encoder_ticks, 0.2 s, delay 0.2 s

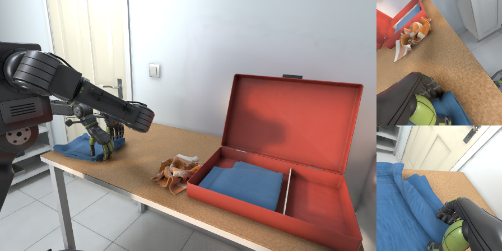R joints 56 25 -85 97 32 -55 47, 469 12 29, 1 1 -100, 82 58 2, 49, tips 15 14 124, 21 79 126, 4 79 126, -13 80 121, -27 82 109. L joints 48 21 -82 106 49 -63 2, 325 -53 19, -3 13 -99, -18 98 13, 51, tips 15 -14 125, 21 -79 126, 4 -81 125, -13 -81 122, -28 -83 109. Torso joints 469. Base. Camera -293 -843 501, 84 44 -33, 48 -88 4
2684,2333,1081,3155,2408,1418,2581,49,15,14,124,21,79,126,4,79,126,-13,80,121,-27,82,109,2591,2287,1116,3259,2608,1327,2072,51,15,-14,125,21,-79,126,4,-81,125,-13,-81,122,-28,-83,109,469,0,0,2048

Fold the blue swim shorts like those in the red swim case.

2611,2371,1114,3209,2228,1466,2669,49,15,14,124,21,79,126,4,79,126,-13,79,121,-27,82,109,2591,2287,1114,3256,2604,1326,2071,55,16,-13,124,21,-85,126,4,-81,125,-13,-80,122,-28,-82,109,469,0,0,2048
